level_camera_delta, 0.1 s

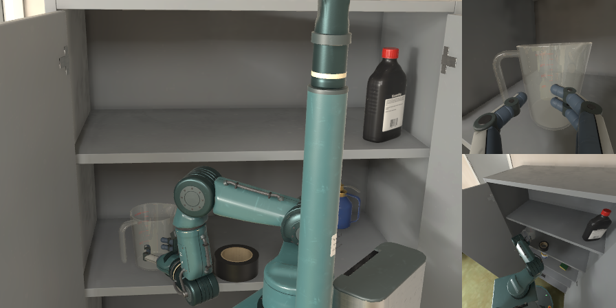R -175 703 1367, -53 -1 85, 85 0 53, 29, tips 0 -23 122, 10 21 123, -10 21 123. Camera 786, 1 32 95, 100 -2 0

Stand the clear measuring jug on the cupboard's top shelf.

R497501498500500500501t500500500i500500500m500500500
